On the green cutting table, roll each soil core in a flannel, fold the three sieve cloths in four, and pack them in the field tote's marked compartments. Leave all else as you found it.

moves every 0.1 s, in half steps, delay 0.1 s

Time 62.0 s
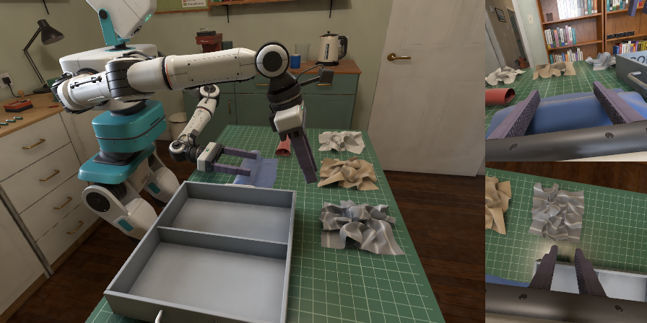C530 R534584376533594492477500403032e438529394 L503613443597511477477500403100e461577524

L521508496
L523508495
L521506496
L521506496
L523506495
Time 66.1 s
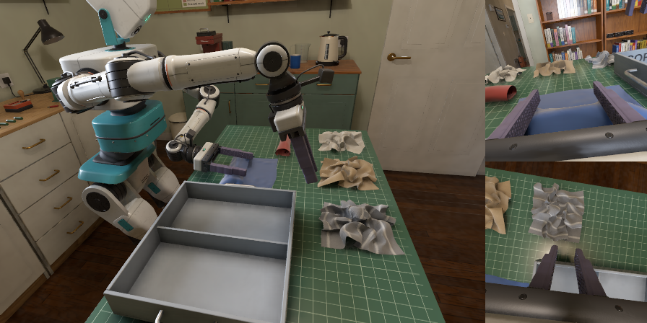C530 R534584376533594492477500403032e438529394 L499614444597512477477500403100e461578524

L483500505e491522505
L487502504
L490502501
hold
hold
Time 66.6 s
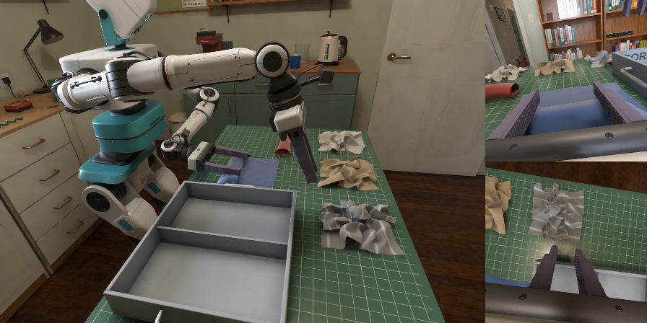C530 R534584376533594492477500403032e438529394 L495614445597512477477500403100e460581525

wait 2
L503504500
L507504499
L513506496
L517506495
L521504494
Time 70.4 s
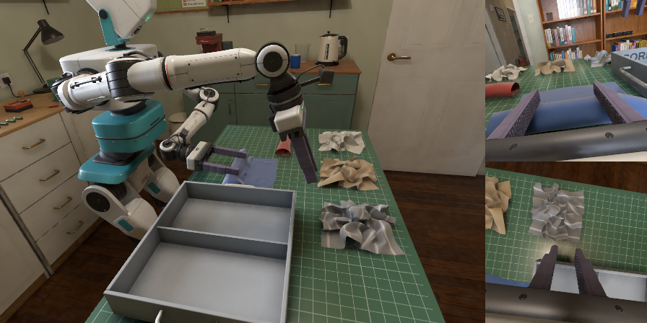C530 R534584376533594492477500403032e438529394 L494614445597512477477500403100e459582525

L504506499
L507506499
L510508499
L511508498
L514508498
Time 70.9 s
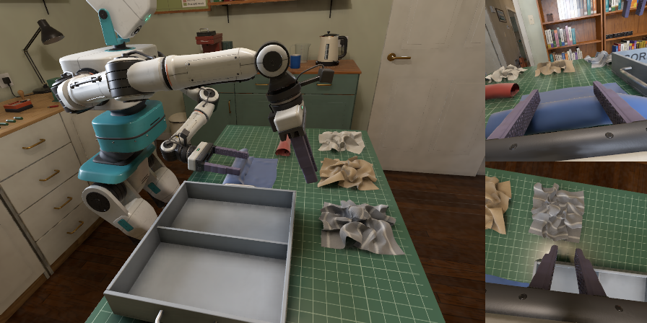C530 R534584376533594492477500403032e438529394 L495614445597511477477500403100e459581525

L519508496
L523508495
L524510496
L523510495
L523508495
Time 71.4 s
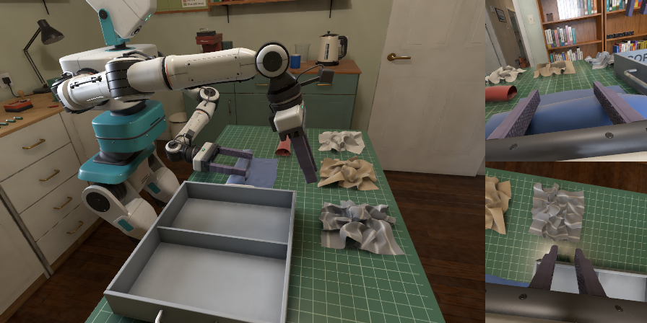C530 R534584376533594492477500403032e438529394 L500614444597512477477500403100e460581525

L523508495
L524508496
L524508496
L524510496
L523510495
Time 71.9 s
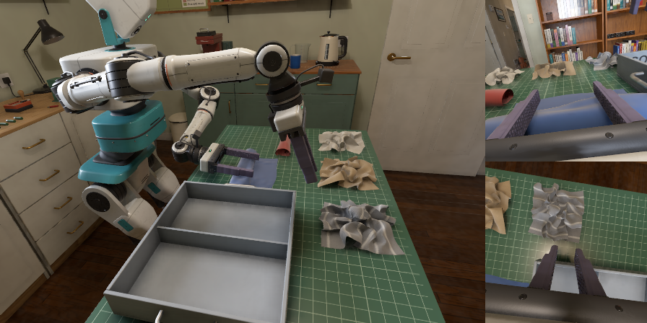C530 R534584376533594492477500403032e438529394 L506614442597512477477500403100e460580525

L520508495
L519508496
L517508498
L514508498
hold
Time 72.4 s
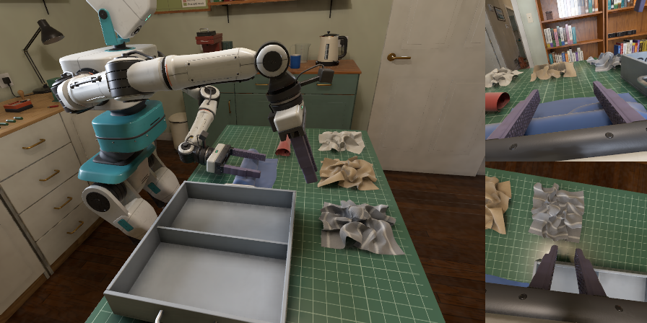C530 R534584376533594492477500403032e438529394 L511615441597512477477500403100e461579525

L503508500
hold
hold
hold
L494506503
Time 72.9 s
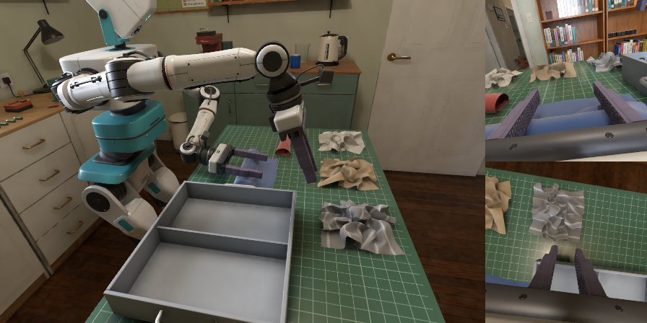C530 R534584376533594492477500403032e438529394 L512615441597512477477500403100e461579525

L487506504
L480506505
L476506506
L474506508
L476504506
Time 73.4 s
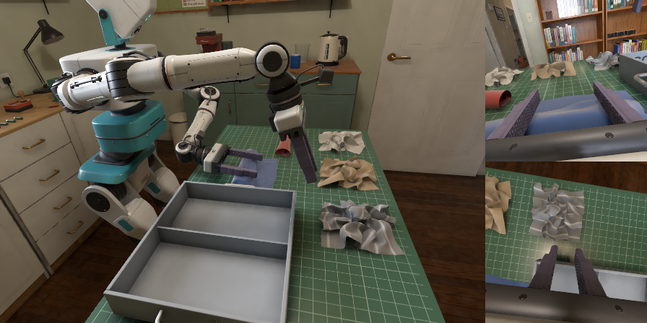C530 R534584376533594492477500403032e438529394 L508615442597512477477500403100e460580526

L474504508
L474506508e497500497
L477506508
L480504505
L484506504
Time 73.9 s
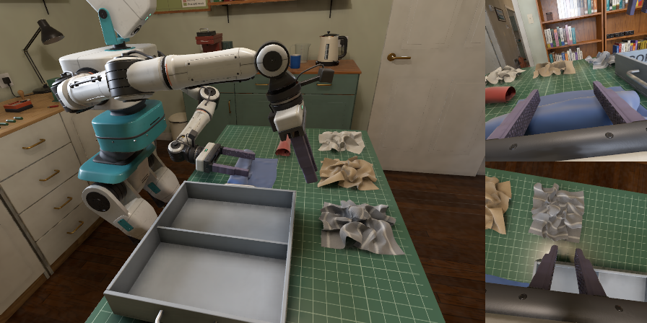C530 R534584376533594492477500403032e438529394 L501614444597512477477500403100e460580526

L486506502
hold
L494506500
hold
hold
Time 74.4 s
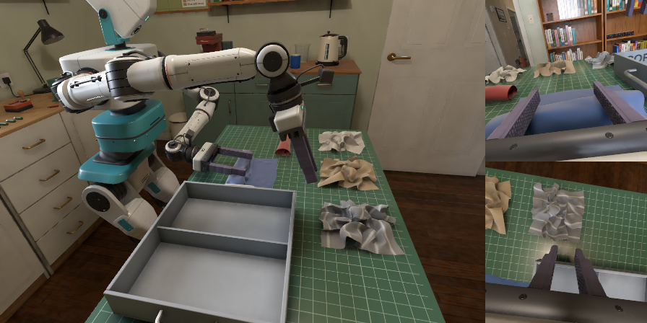C530 R534584376533594492477500403032e438529394 L499614444597512477477500403100e460581525

hold
L501508499
L507508499
L511508498
L516508496
L520508495
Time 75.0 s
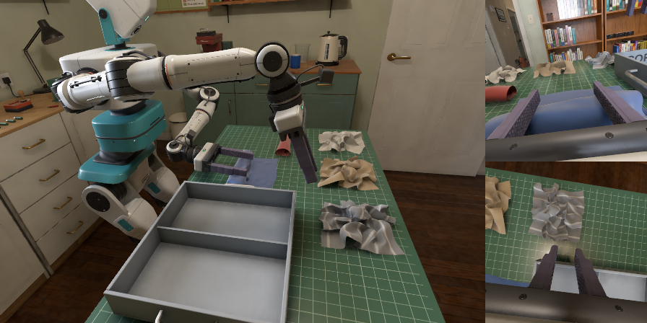C530 R534584376533594492477500403032e438529394 L500614444597512477477500403100e460581525

L523508495
L524508494
L527508494
L527508494
L526508495
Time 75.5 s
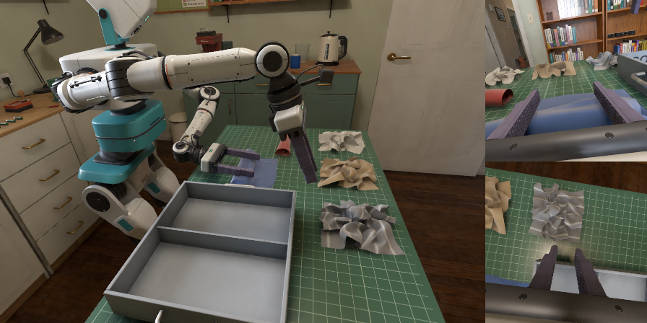C530 R534584376533594492477500403032e438529394 L507614442597512477477500403100e460580525

L527508494
L531508492
L531508492
L531508492
L531510492
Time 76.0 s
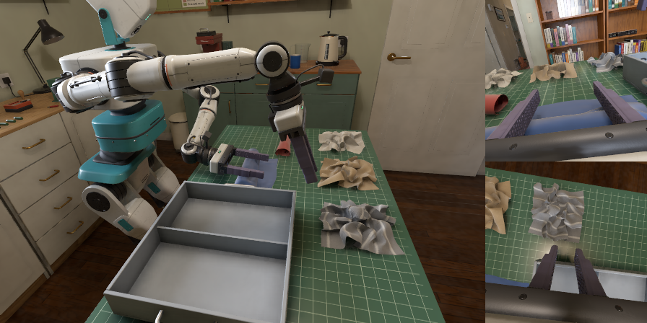C530 R534584376533594492477500403032e438529394 L514615441597512477477501403100e460579525

L531510492
L531508492
L531508492
L527508494
L523508495
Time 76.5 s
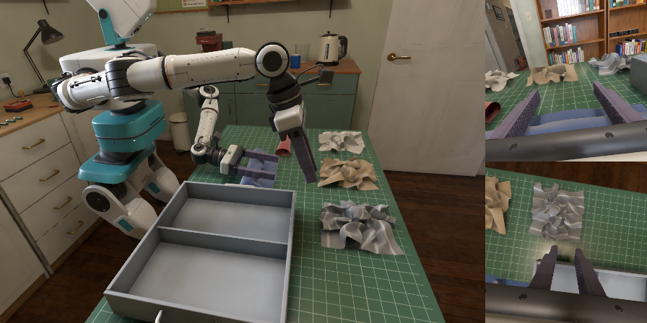C530 R534584376533594492477500403032e438529394 L522615439597513477477500403100e460578523

L520506495
L519508496
L514508498
L509506497
L504504499
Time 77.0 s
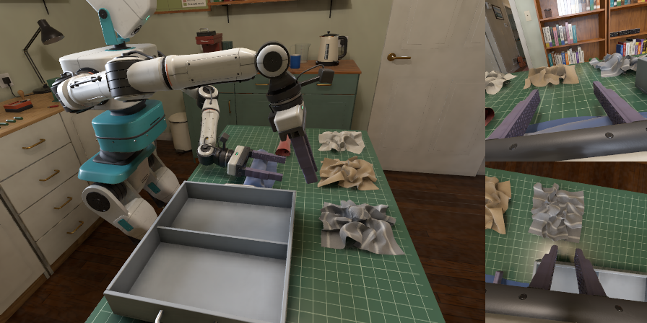C530 R534584376533594492477500403032e438529394 L528616437597513477477500403100e459578522

hold
hold
hold
L499498501
L491492503
L474484508
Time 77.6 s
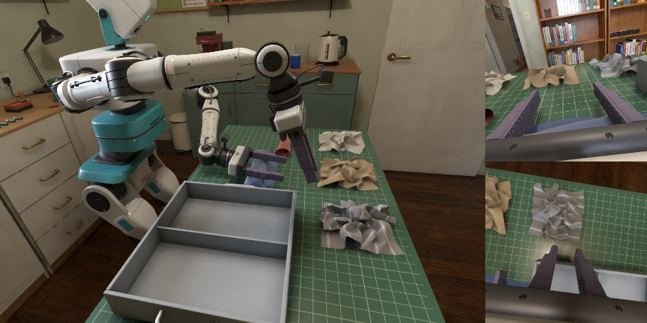C530 R534584376533594492477500403032e438529394 L528616437596513477477500403100e459578522

L456480511e512490513
L440482515e511492512
L433486516
L443490515
L457494510
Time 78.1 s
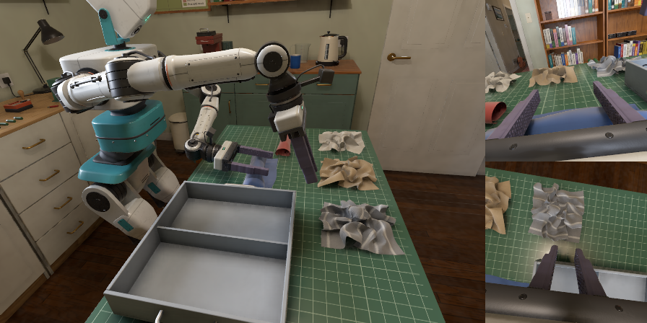C530 R534584376533594492477500403032e438529394 L515611440596513477476500403100e462576525

L477498505
hold
hold
hold
L499500501
L494500503 B503500500
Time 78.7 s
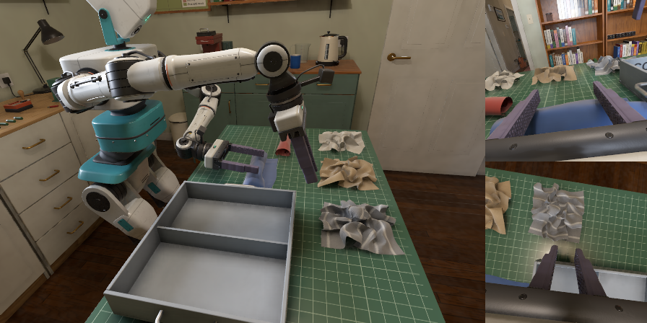C530 R534584376533594492477500403032e438529394 L509610442597512477477500403100e462577526

L489500502 B506500500
L486502502 B508500500
L480500502 B510500500
L476500504 B512500500
L474500505 B513500500
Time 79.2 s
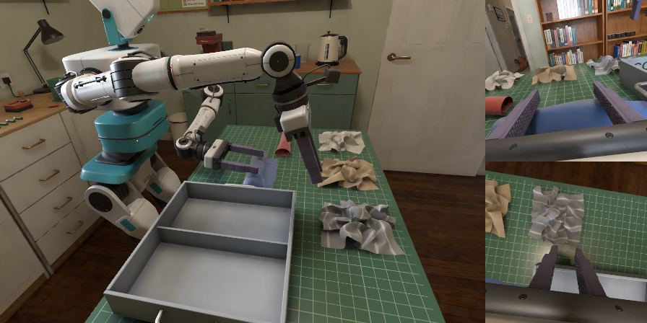C530 R537584376533594492477500403032e442529393 L509611442597512477477500403100e465578525

L474500505 B514500500
L472500505 B515500500
L473500503 B514500500
L476500504 B513500500
L477500505 B512500500
